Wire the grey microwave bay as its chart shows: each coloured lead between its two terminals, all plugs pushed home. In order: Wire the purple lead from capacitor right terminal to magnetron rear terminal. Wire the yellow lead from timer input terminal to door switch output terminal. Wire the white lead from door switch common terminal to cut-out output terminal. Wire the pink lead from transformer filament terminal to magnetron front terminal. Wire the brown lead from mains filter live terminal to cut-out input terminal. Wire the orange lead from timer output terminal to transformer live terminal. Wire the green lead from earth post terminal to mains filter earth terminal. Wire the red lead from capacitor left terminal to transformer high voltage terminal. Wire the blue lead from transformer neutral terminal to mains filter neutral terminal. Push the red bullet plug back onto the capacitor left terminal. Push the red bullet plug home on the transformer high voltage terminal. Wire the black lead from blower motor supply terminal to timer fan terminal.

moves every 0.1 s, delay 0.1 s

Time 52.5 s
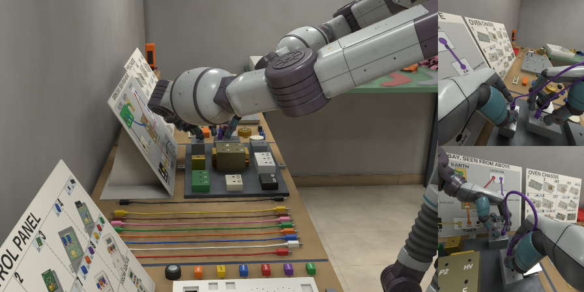C519 R502622637479592468412496547012t521535653i523581655m509554592e621544717 L483622633553577535553502415011t522465653i523420655m509447591e543556512

hold
R503488504 L495491496
R505473509 L489481492e494486495
R508459513 L482470488
R511453514 L479466486
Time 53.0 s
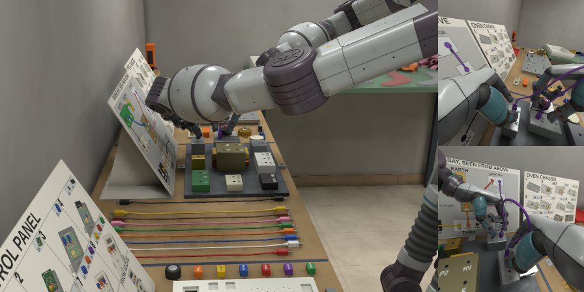C519 R503616638479592468412496547012t521535653i523581655m509554592e622539719 L481618632553577535553502415012t521465653i523420655m508445593e541553511

R511450515 L478465484
R507450512501498499500 L478464483
R498466495504492498500 L482467477499498500500e492480480
R488484478507486497500 L488471470499496500500e493483463
R482496466508484496500 L496480462500493501500e497490444
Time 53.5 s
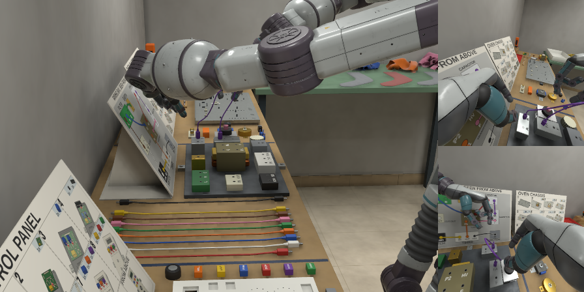C519 R507592642482594471408495540012t521535653i523581655m509554592e624524723 L470598621552578535555502416012t521465653i523420655m508445593e537541502

R479499463509483496500 L504488456500492501500e502494433
R480500462509483497500e463537481 L509492453500491500500e507494432
R481500463509483498500 L511493454500490500500e510492436
R481499464509484499500 L512491455500490500500e513489440
R482501464509484500500 L512493455500491500500e514488444
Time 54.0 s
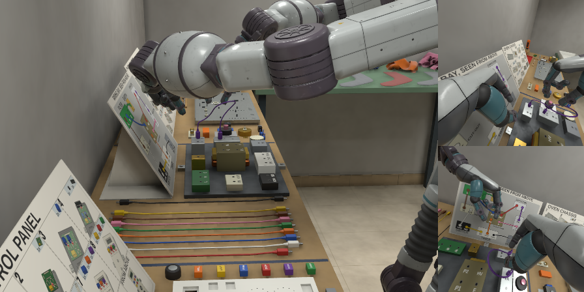C519 R497592623495598483400496509012t521535653i523581655m509554592e605543713 L472592598544579543568502427012t521465653i523420655m508445593e540536467

R482502464509484501500 L511495455500491500500
R482502464510484501500 L511495455499491500500
R482499464509483501500 L510492455499491500500e519482453
R482500464509483502500 L511493455499491500500e521481455
R483501464509484503500 L512494455499491500500e523483457
